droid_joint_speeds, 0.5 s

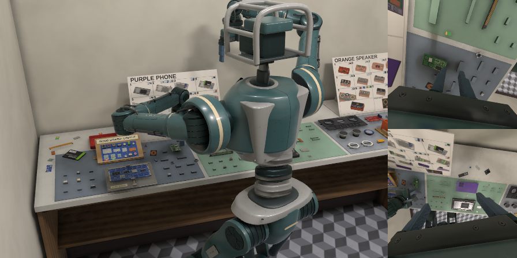R joints 138 43 -116 90 -56 99 -138, 447 -239 377, 0 0 -100, 0 -100 0, 110. L joints 76 24 -87 100 77 -89 -30, 422 49 69, -1 0 -100, -96 27 1, 29. Torso joints 386. Base. Camera -837 886 953, 71 -51 -48, -58 -81 1

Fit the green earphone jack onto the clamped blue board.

[0.00, 0.00, 0.00, 0.00, 0.00, 0.00, 0.00, 0.00, -0.05, -0.49, -0.08, -0.45, -0.08, 0.07, 0.11, 0.73, 0.001, 0.000, 0.000, 0.000]
